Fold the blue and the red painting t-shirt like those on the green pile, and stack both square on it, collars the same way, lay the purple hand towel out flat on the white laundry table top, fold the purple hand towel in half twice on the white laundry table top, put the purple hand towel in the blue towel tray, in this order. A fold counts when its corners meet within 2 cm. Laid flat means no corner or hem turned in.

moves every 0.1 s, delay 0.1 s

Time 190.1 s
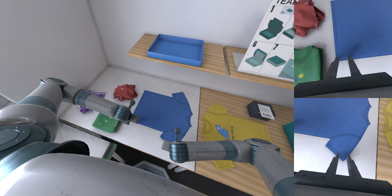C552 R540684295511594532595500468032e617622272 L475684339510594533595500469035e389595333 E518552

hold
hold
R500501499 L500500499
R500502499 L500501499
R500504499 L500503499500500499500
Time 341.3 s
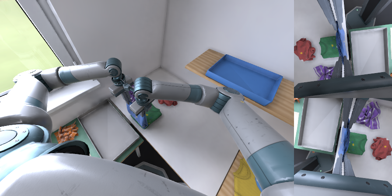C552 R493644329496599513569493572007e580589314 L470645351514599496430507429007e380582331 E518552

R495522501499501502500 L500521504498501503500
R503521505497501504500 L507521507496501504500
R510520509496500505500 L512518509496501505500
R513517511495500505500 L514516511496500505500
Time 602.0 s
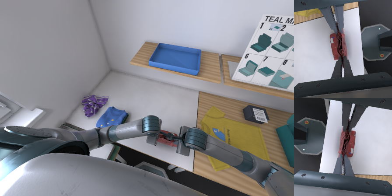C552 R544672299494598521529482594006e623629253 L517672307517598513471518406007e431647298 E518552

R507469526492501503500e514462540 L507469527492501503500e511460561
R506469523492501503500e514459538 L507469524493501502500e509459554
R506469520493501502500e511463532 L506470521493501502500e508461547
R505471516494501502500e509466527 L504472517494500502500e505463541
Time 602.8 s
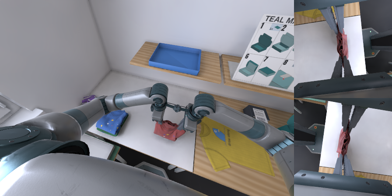C552 R548653313489599506531498595006e630606274 L521653321512599498469502405007e437623332 E518552

R501477506499500500500e503480513 L501477507e500466525
R501479505e504477513 L501479505e500469522
R501481505499500500500e506476512 L501481504e500473518
R501483504e504480509 L500482503499500500500e501477515
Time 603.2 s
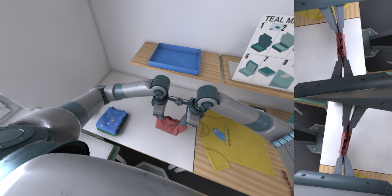C552 R548645315489599505531499595006e631599279 L522645324512599498469501405007e437611341 E518552

R500483503 L500483503e501478513
R500484502 L500484502e500479512
R499485501 L500485501e500479511
R499489500 L499489500e500485508
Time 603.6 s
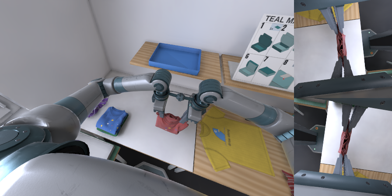C552 R549640317489599505531499595006e632593282 L522640325512599497469501405007e437604345 E518552

hold
R500497499 L500497499
hold
hold
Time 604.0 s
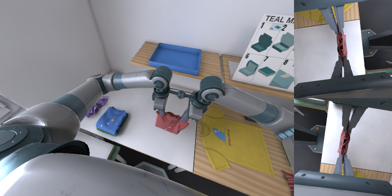C552 R549637317489599505531499595006e632592283 L522637326512599497469501405007e437600347 E518552

hold
L499499499
hold
hold
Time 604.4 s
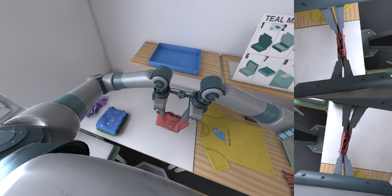C552 R549637317489599505531499595006e632592283 L522637326512599497469501405007e437600347 E518552

hold
hold
hold
L499499498 B500500504
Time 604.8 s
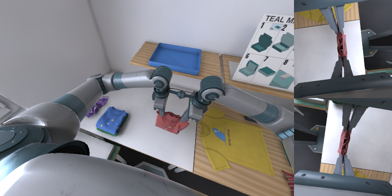C552 R549637317489599505531499595006e632592283 L522637326512599497469501405007e437600347 E518552

B500501514
B500501529
R498499500499500500500 B500502544
L497499500 B500502556
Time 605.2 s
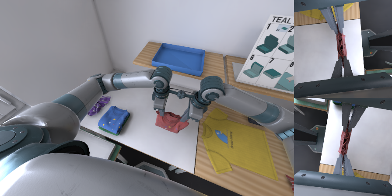C552 R549637317489599505531499595006e631592283 L522637326512599497469501405007e437600348 E518552

B500503565
B500503571
B500504573
B499503571
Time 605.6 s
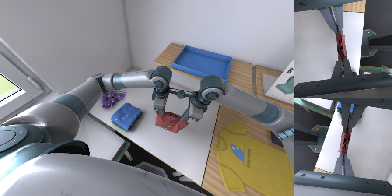C552 R549637317489599504532500595006e632592283 L522637326512599497469501405007e437600347 E518552

B499503566
B500502557
B500502546
B500501532
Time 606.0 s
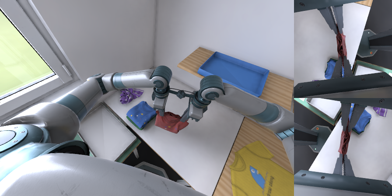C552 R549637317489599504532500595006e632592283 L522637326512599497469501405007e438600347 E518552

L501499499500500501500 B500501516
hold
hold
hold
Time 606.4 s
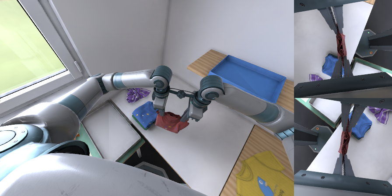C552 R549637317489599504532500595006e632592283 L522637326512599496469500405007e438600347 E518552

hold
hold
hold
hold
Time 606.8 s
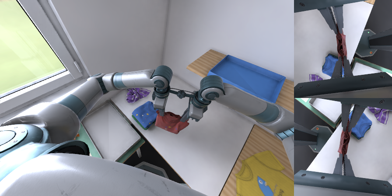C552 R549637317489599504532500595006e632592283 L522637326511599497469500405007e438600348 E518552

hold
hold
hold
hold
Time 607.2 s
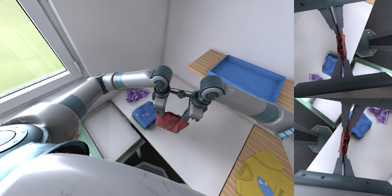C552 R549637317489599504532500595006e632592283 L522637326511599497469500405007e438600348 E518552

hold
hold
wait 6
R496499500500501500500e499497503 L496499500500501500500e495495502
R492499500500502500500e497493507 L493499502500502500500e490490504
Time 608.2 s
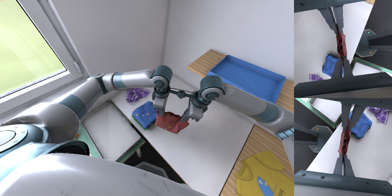C552 R549637317489599504532500595006e632592283 L522637326511599497469500405007e438600348 E518552

R488498501500503500500e495491511 L490498504500503500500e485486506
R485498501500504500500e493491513 L487498505500503500500e482484506
R482498502500504500500e489495514 L485498506500504500500e479479507
R480498502500505500500 L483498507500505500500e476476507
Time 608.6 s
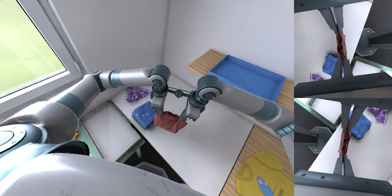C552 R546637318489599504535500594006e630589286 L519637327511599496466500406007e434596349 E518552

R477498503500506500500 L480498509500506500500e472479505
R473498504500507500500 L477498510500507500500
R469498505501508500500 L474498512499508500500
R466498505501508500500e473495524 L471498513499508500500
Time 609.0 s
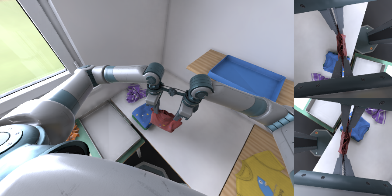C552 R539636319489599504541500591006e624590291 L513636330511599496460500409007e425589351 E518552

R463498506501509500500e472487527 L468499514500509500500
R461498506500510500500 L466499515500510500500
R458499506500510500500 L464500516500510499500
R458499507501510500500 L463499517501510499500
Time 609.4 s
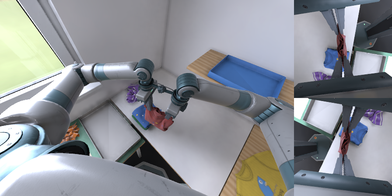C552 R527636321490599506550499587006e614587300 L503636335510599494450500413007e414586349 E518552

R458500507502510500500e460499522 L463500517501510499500
R459500508502510500500e463488523 L465500516502510499500
R461501507502510500500e464487521 L467501515502510500500
R464501507501509500500 L469501513502509500500
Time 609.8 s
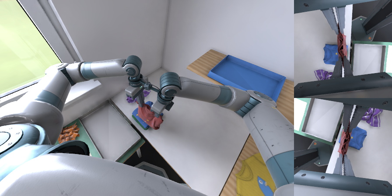C552 R513636324492599508560498580006e601587308 L491636341511599493440501420007e400583344 E518552

R468502505501508500500 L472501511501508500500
R472501504502507499500 L475502509501507499500
R476503502502506499500 L478503506501506499500
R479505501502504499500 L481505504502504499500
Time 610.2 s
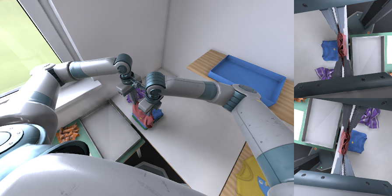C552 R502637326493599510567497574006e589585313 L481637345511599494433503426007e390580339 E518552

R483506499502503499500 L484506502502503499500
R486506499502502499500 L487507501502502499500e485504488
R489506499502502499500 L489506500501502499500e488505489
R490506499 L491505500501502499500
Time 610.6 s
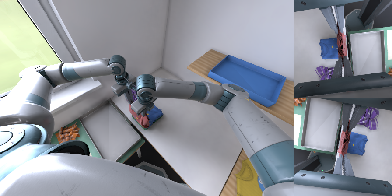C552 R495639327496599513570494571006e582586315 L475639347512599495430505429007e384580335 E518552

L494503500
hold
hold
hold
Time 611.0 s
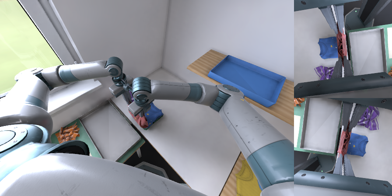C552 R493641327496599514571493570006e579587315 L472641347513599496429507430007e381581333 E518552

hold
R500499499
L501499498
L502499497
hold
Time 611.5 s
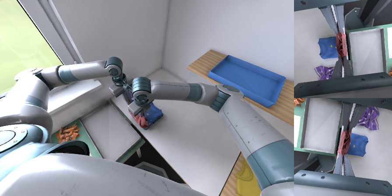C552 R492641327496599514571493570006e579587315 L472641347513599496429507430007e381581333 E518552

hold
hold
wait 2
R499502497 L498502498
R497505496500501500500 L496505497
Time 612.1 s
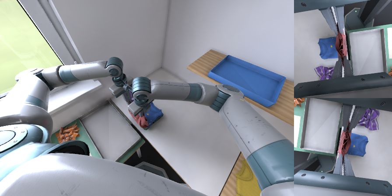C552 R492641327496599514571493570006e579587315 L473641347513599496429506430007e381581333 E518552

R496508495 L495507497501500500500
R496509496 L496508497
R498510498 L497509498
R500510499499500501500 L500510499499500501500
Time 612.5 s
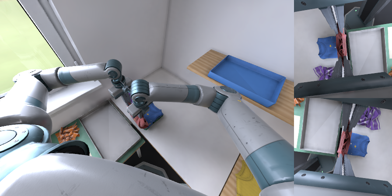C552 R491644326496599514571493570006e577589315 L471644346513599496429507430007e380582331 E518552

R504511502498500502500 L503511502498500502500
R508511505497500503500 L508511506497500504500
R511512509496500504500 L511512509496500504500
R514512511495500505500 L514512511496500505500
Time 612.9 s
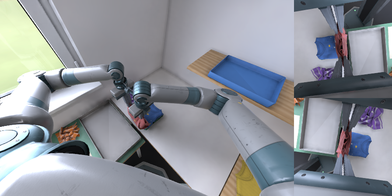C552 R492648327494599511571496570006e579591313 L472648348511599494429503430007e382584332 E518552

R515512513495500505500 L515512512496500505500
R516512514496501506500 L516512514496500505500
R518512515496501506500 L518512516495500505500
R520513517495500506500 L519512517495500506500
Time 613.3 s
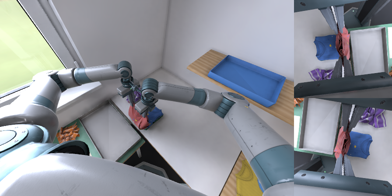C552 R497652332488599505572505570006e586594310 L477653352505599488429495430007e390587337 E518552

R521514518495500506500 L521513518495500506500
R521515519495500506500 L521515518495500506500
R520517518494500506500 L520517518495500506500
R520519517494500507500 L519518517495500507500
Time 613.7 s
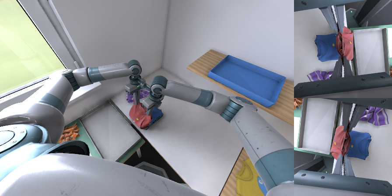C552 R503658338482598499571514569006e593596307 L483658359499598481429486431007e402590342 E518552

R519520516494500507500 L519519517494500507500
R519521516494501507500 L519520516494500507500
R519521515494501507500 L518520516494500506500
R518520515495501506500 L517520515495500506500
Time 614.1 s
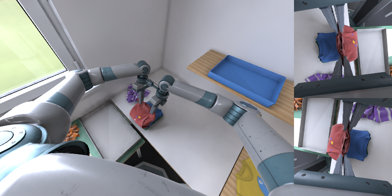C552 R509665344474596491569525568006e597600303 L489664365491596473431475432007e416593347 E518552

R517519514495500506500 L515519514495500506500
R515518512495500506500 L515518512496500506500
R514516511495500506500 L514516512496500506500
R513515511496500505500 L513515511496500505500
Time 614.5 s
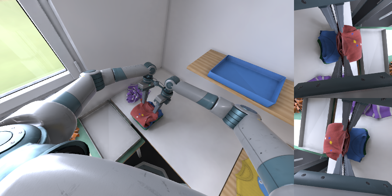C552 R515671349467593485567534565006e598603301 L494671370485593467433466434007e430595349 E518552

R511514509496500504500 L511514509497500505500
R509513508497500504500 L510513508497500504500
R508511507497500503500 L508511507498500504500
R508509506497501503500 L507509506498500503500
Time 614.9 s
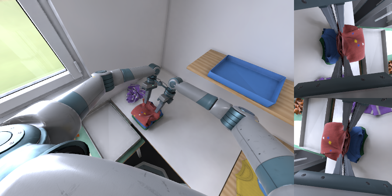C552 R518676352463591480565541564006e597605300 L498676373480590462435459436007e443596349 E518552

R507508505498500503500 L506508505498500503500
R506507504498500503500 L505507504498500502500
R505507503498500502500 L505506503498500502500
R504506503498500502500 L504505502499500502500
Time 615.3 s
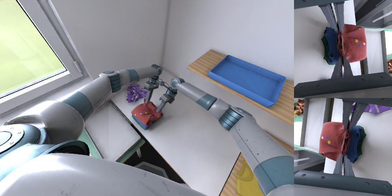C552 R520680355459589477564545562006e595606300 L500680376477589460437455437007e452597349 E518552

R503504501 L503503501
hold
hold
hold
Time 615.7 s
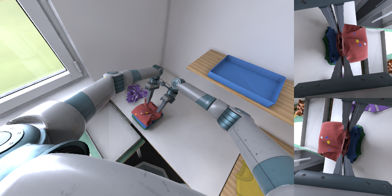C552 R521681355458588476563547562006e594607300 L501681376476588459437453438007e457597348 E518552

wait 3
L499499499
R500498498
L499499499
hold
hold
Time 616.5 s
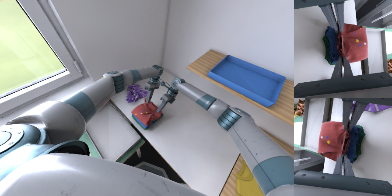C552 R521681355458588476563547562006e594607300 L501681377476588459437454437007e457597348 E518552

R500499499
hold
R500499500499500501500 L500500499499501501500
R500500501497500503500 L500500499497501504500
R500501501495500505500 L501501500495501506500
R500502502494500506500 L502500500493501507500
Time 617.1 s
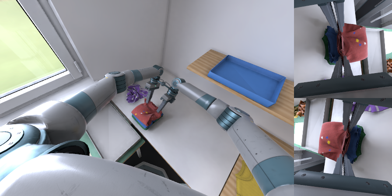C552 R521681356457586474562549561006e594607300 L501681377474586457438451439007e460597348 E518552

R500501501495500505500 L501499499
L500498497497500504500
hold
hold
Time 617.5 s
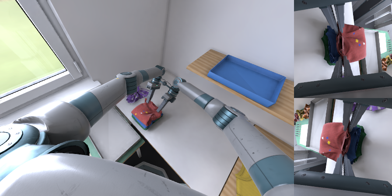C552 R521682356452582470559556558006e589607301 L501682377469582452441444442007e474595345 E518552

hold
hold
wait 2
L499497496
L498497495
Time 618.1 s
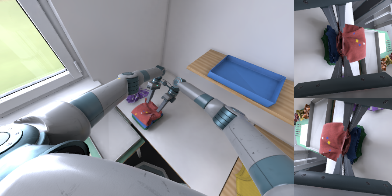C552 R521682356452583470560556558006e589607301 L501682377468582452441444442007e476595344 E518552

R500499499 L498497495
hold
hold
hold
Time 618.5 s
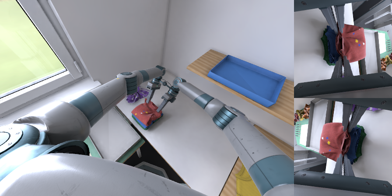C552 R521682357452583470560556558006e589607301 L501682377468582452441444442007e474595345 E518552

R500499499500500500510 L499498497500500500507
R500499499500500500508
hold
hold
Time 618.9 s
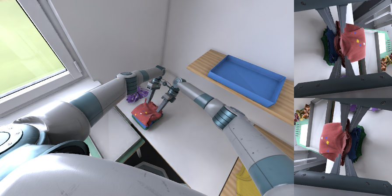C552 R521682357452583470560556558016e589607302 L501682377468582452441444442014e474595345 E518552

hold
hold
R500498498500500500508 L499498496500500500508
hold
hold
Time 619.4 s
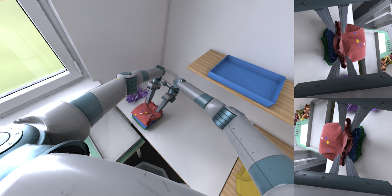C552 R521682357452582470559556558022e589607301 L501682377468582452441444442022e474595345 E518552

R500499499
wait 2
R503496502502500499500 L502495501501500498503
R507493506503500498503 L506492505503500497500
R512489510504500497500 L511488510504500495500
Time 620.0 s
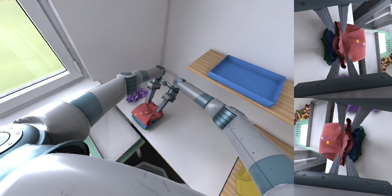C552 R522681357453583470560555558023e589607302 L502681377469582452441444442025e474595345 E518552

R515486513505500495500e507485507 L514486513506500494500
R518483516507500493500e511481506 L517483516508500492500
R520479518510500491500 L519479518509500491500
R519476517511500489500 L520474517511500489500
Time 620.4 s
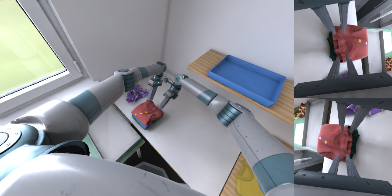C552 R527677362458587476563547562025e593603303 L506677382475588459437453438025e471593347 E518552

R518472516512500488503 L518471515512500488503e467486513
R515470514512500488500 L515470512512500487500
R513470511511500488500 L512469510511500488500
R510472508509501490500 L509471507509500489500
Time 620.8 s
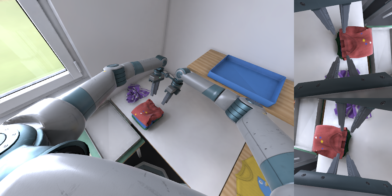C552 R533668368470595489568529567028e599596304 L513668388487595471432471433028e460588351 E518552

R507476505508500492500 L507474505507499491500
R505480503506500494500 L504479503506499493500
R503484501505500495500 L502484502504500495500
L501490500503500497500
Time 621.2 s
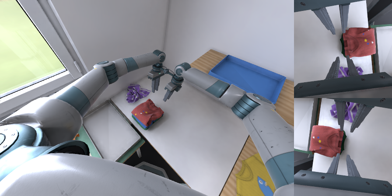C552 R535660370479598498571517569028e603590305 L515660390497598480430484431028e449586353 E518552

R501494499 L500495499501500498500
R500498499
hold
hold
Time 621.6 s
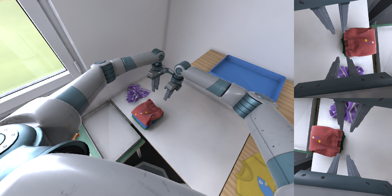C552 R535658370481598499571514569028e603588306 L515658390499598482429486431028e446585353 E518552

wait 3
L501499500
hold
L501499500
hold
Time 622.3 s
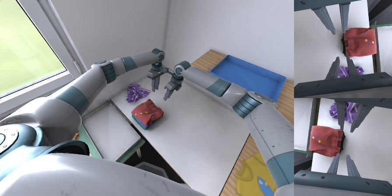C552 R535659370481598499571514569028e603588306 L515658391499598481429486431028e446585353 E518552

L500499499
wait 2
R499500497500500499482 L498500497501500500482
R497502495 L497502495
R494503493501500499500 L494504492
R492505491 L493505490501500499500
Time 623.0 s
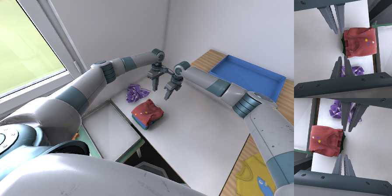C552 R535659370482598499571514569010e603588306 L515659390499598482429487431010e446586353 E518552

R491506490501500499500 L491507489
R490508489501500499500 L491508488501500498500
R489510488502499498500 L490510486501500498500
R487513486502500498500 L488512485502500498500
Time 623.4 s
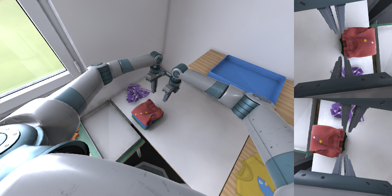C552 R532661367483599500571512569010e602590305 L512661387500599483429488431010e441588352 E518552

R485515484502500498500 L486515483502500498500
R485517483502500498500e493509499 L485517483502500498500
R484519483502499497500 L485519482502500498500
R484520483503499497503 L484521482502500497503
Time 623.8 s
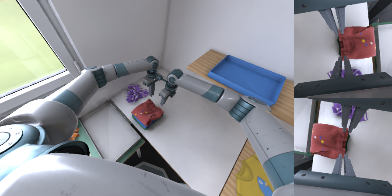C552 R527666363485599503571509570010e601594304 L508666383502599486429492430010e432592350 E518552

R484522483503500497503 L484522482503500497503e475511491
R484522483503500497496 L484522483503500497496
R486522485503500497500 L486522486503500497500
R490521489503500497500 L490521489503500497500
